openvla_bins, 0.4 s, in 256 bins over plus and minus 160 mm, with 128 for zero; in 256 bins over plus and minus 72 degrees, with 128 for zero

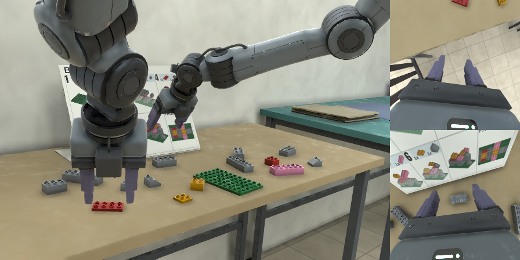R -85 -18 1138, -39 62 68, 84 -7 54, 80. L -126 91 595, -13 76 64, 98 1 19, 48. Base. Camera 367, 6 -97 -23

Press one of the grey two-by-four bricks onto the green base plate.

126 156 135 128 128 128 217 126 156 135 128 128 128 130 128 128 128
